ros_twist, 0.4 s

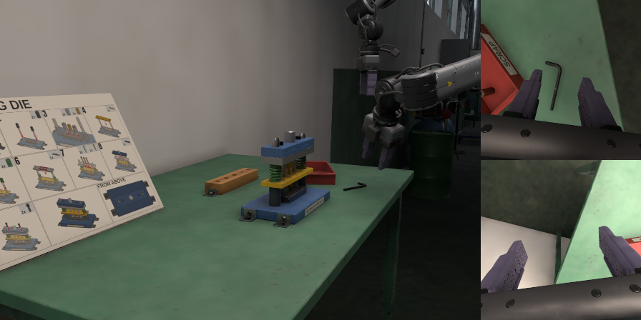R 244 -306 1102, 0 0 -100, 0 100 0, 94. L 313 105 936, 4 -46 -89, -57 72 -40, 48. Base. Camera 646 1361 1160, 3 -98 -18, -100 -3 0

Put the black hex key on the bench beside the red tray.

right_twist: {linear: {x: 0.000, y: 0.000, z: 0.000}, angular: {x: 0.00, y: 0.00, z: 0.00}}
right_gripper: {position: 0.094}
left_twist: {linear: {x: 0.032, y: -0.005, z: 0.063}, angular: {x: 0.60, y: 0.03, z: -0.10}}
left_gripper: {position: 0.060}
cmd_vel: {linear: {x: 0.000, y: 0.000}, angular: {z: 0.000}}
